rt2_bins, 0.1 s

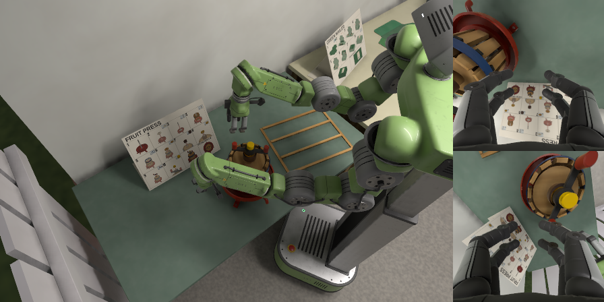R 545 63 311, 11 2 -99, -55 84 -4, 33, tips 18 -25 146, 18 25 147, -18 24 147, -18 -24 146. L 559 266 187, 12 -30 -94, 63 76 -16, 51, tips 18 33 146, 18 -33 146, -18 -34 146, -18 33 146. Base. Camera 279 755 1220, 22 -51 -83, -92 -40 0

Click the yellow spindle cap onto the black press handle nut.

0 133 122 129 127 134 125 187 128 128 128 128 127 128 128 127 128 128 129 128 128 128 128 128 128 128 152 128 128 128 128 128 128 128 128 128 128 128 128 128 128 128
